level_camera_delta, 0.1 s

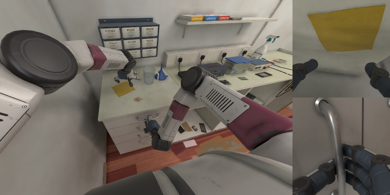R 17 581 397, -23 44 87, 11 90 -42, 0, tips 0 -8 145, 23 5 147, 0 7 147, -23 5 147. L -152 379 586, -25 81 53, -91 0 -42, 69, tips 0 45 145, 23 -102 129, 0 -42 146, -23 -101 131. Camera 607, 0 68 73, 100 0 0

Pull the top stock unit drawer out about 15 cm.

R501500497500500500501t500507497i500498499m500496498r500498499 L500500500500500500499t500500500i500499500m500499500r500498498
